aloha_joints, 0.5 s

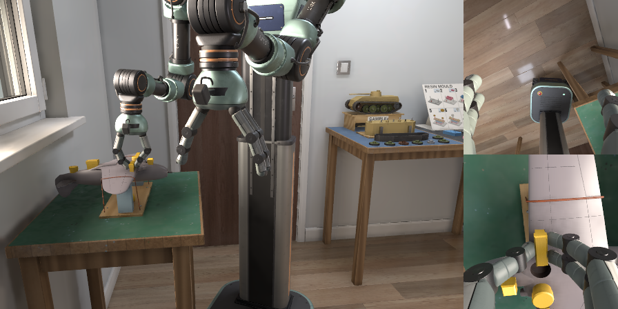R joints -20 10 121 5 -100 66, 316 -285 138, 3 -6 -100, 48 -88 7, 9, tips 0 -13 145, 12 13 146, -12 13 146. L joints 41 -13 67 -10 -108 95, 605 131 266, 0 0 -100, 0 -100 0, 126, tips 0 75 145, 12 -74 147, -12 -74 147. Torso joints 919. Base. Camera 1111 357 428, -89 -36 -26, -38 93 -1
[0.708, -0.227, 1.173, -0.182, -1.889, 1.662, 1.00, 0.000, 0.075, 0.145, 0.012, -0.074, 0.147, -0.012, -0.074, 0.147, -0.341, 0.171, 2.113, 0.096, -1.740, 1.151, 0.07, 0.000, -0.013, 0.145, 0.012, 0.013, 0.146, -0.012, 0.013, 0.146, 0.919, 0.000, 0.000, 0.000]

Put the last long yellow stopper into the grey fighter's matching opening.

[0.708, -0.227, 1.174, -0.182, -1.889, 1.662, 1.00, 0.000, 0.075, 0.145, 0.012, -0.074, 0.147, -0.012, -0.074, 0.147, -0.340, 0.171, 2.111, 0.096, -1.740, 1.151, 0.14, 0.000, -0.018, 0.145, 0.012, 0.018, 0.146, -0.012, 0.018, 0.147, 0.919, 0.000, 0.000, 0.000]
